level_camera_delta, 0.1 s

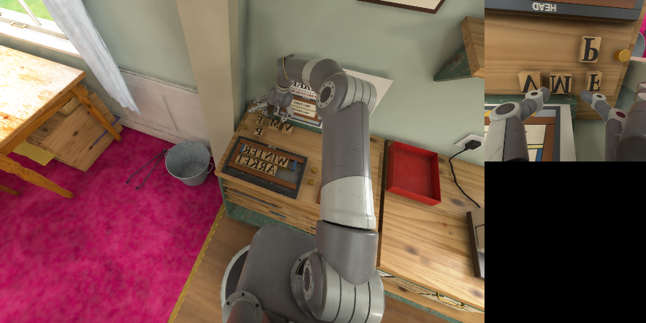R 163 793 714, -5 100 2, -92 -5 38, 57, tips 0 -41 176, 30 125 157, 0 39 178, -30 125 157. Base. Camera 878, 0 87 50, 100 0 0

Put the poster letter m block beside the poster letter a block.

R502510500500500500501t500500500i500500500m500500500r500500500
